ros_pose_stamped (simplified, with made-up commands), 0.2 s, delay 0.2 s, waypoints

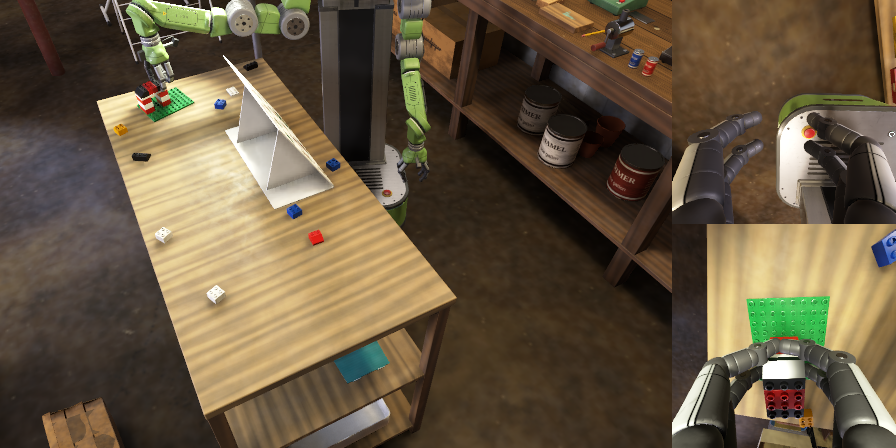R 196 -690 882, -1 0 -100, 78 62 -1, 0, tips 18 -9 140, 18 2 137, -18 28 146, -18 -29 146. L 249 206 443, 0 0 -100, 0 -100 0, 49, tips 18 33 146, 18 -33 146, -18 -33 146, -18 33 146. Base. Camera 1822 -158 1865, -68 2 -73, 5 100 -2
right_pose: {position: {x: 0.1963, y: -0.6897, z: 0.8818}, orientation: {x: -0.436, y: -0.900, z: 0.003, w: 0.002}}
right_gripper: {position: 0.0000}
right_thumb: {thumb_x: 0.0184, thumb_y: -0.0086, thumb_z: 0.1395}
right_index: {index_x: 0.0184, index_y: 0.0017, index_z: 0.1370}
right_middle: {middle_x: -0.0184, middle_y: 0.0279, middle_z: 0.1462}
right_ring: {ring_x: -0.0184, ring_y: -0.0289, ring_z: 0.1461}
left_pose: {position: {x: 0.2491, y: 0.2055, z: 0.4425}, orientation: {x: -1.000, y: 0.000, z: 0.001, w: 0.001}}
left_gripper: {position: 0.0493}
left_thumb: {thumb_x: 0.0184, thumb_y: 0.0326, thumb_z: 0.1464}
left_index: {index_x: 0.0184, index_y: -0.0326, index_z: 0.1463}
left_middle: {middle_x: -0.0184, middle_y: -0.0326, middle_z: 0.1463}
left_ring: {ring_x: -0.0184, ring_y: 0.0326, ring_z: 0.1463}
base: {forward: 0.0000, left: 0.0000, turn_left: 0.000}

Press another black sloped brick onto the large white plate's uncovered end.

right_pose: {position: {x: 0.1963, y: -0.6900, z: 0.8825}, orientation: {x: -0.437, y: -0.899, z: 0.002, w: 0.003}}
right_gripper: {position: 0.0140}
right_thumb: {thumb_x: 0.0184, thumb_y: -0.0201, thumb_z: 0.1442}
right_index: {index_x: 0.0184, index_y: 0.0169, index_z: 0.1440}
right_middle: {middle_x: -0.0184, middle_y: 0.0140, middle_z: 0.1433}
right_ring: {ring_x: -0.0184, ring_y: -0.0150, ring_z: 0.1432}
left_pose: {position: {x: 0.2488, y: 0.2059, z: 0.4424}, orientation: {x: -1.000, y: 0.000, z: 0.000, w: 0.000}}
left_gripper: {position: 0.0498}
left_thumb: {thumb_x: 0.0184, thumb_y: 0.0335, thumb_z: 0.1470}
left_index: {index_x: 0.0184, index_y: -0.0330, index_z: 0.1469}
left_middle: {middle_x: -0.0184, middle_y: -0.0330, middle_z: 0.1469}
left_ring: {ring_x: -0.0184, ring_y: 0.0330, ring_z: 0.1469}
base: {forward: 0.0002, left: 0.0000, turn_left: 0.000}
